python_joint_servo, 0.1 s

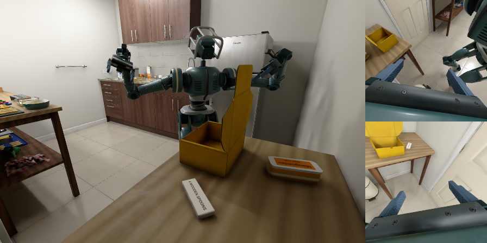R joints -11 72 71 108 -95 94 -31, 365 -546 263, 84 1 -55, 29 -86 42, 110. L joints 70 67 -32 106 -49 90 -60, 388 228 235, 6 -79 -61, -93 18 -32, 110. Torso joints 282. Base. Camera 1288 -389 313, -93 17 -33, 18 98 0
right.servo_j([-0.192, 1.249, 1.232, 1.876, -1.663, 1.636, -0.533])
right.gripper.move(0.110)
left.servo_j([1.227, 1.172, -0.565, 1.844, -0.862, 1.570, -1.047])
left.gripper.move(0.110)
torso.move(0.282)
base.move(0.000, 0.000, 0.000)

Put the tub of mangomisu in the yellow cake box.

right.servo_j([-0.193, 1.248, 1.232, 1.875, -1.663, 1.635, -0.535])
left.servo_j([1.228, 1.171, -0.565, 1.845, -0.863, 1.570, -1.045])
base.move(0.000, -0.006, 0.013)
